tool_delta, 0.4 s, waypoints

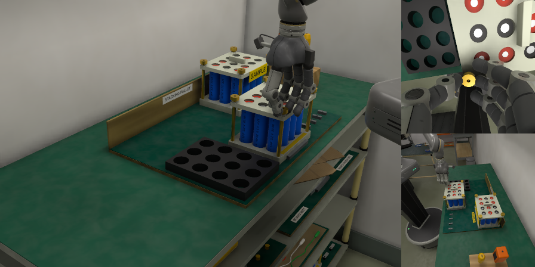R 211 448 1038, 0 100 -1, 75 1 66, 19, tips 0 -21 176, 30 15 177, 0 21 178, -30 15 177. Base. Camera 623, 1 45 89, 100 -2 0

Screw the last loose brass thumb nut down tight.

R500501500500500609486t500503499i500502501m500497499r500503501
